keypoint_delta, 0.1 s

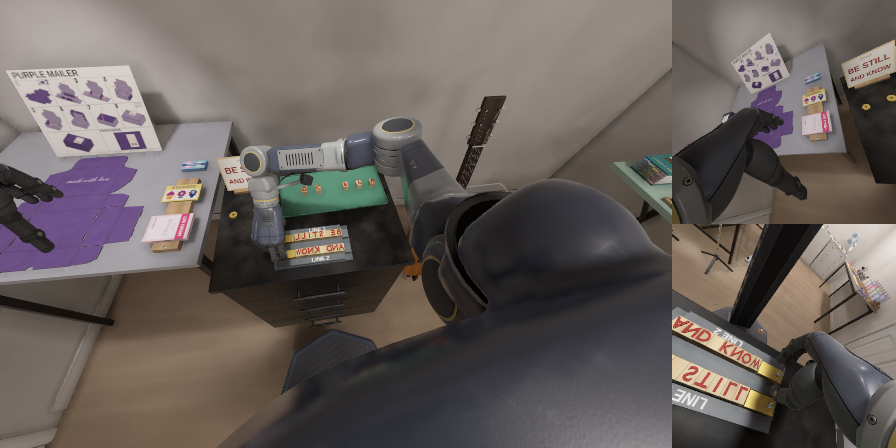R -149 559 286, 0 100 0, 7 0 -100, 35, tips 15 21 124, 24 72 125, 6 72 125, -10 40 64, -22 39 59. L -469 301 207, 0 100 0, 51 0 -86, 96, tips 15 12 123, 21 -106 124, 4 -106 125, -13 -107 122, -28 -104 102. Base. Head -31 57. Camera 1443, 0 84 54, 100 0 0

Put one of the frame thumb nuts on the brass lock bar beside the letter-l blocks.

R476489534513499494486500505t500500500i500500500m500500500r500500502l501500499 L500500500 B500500500
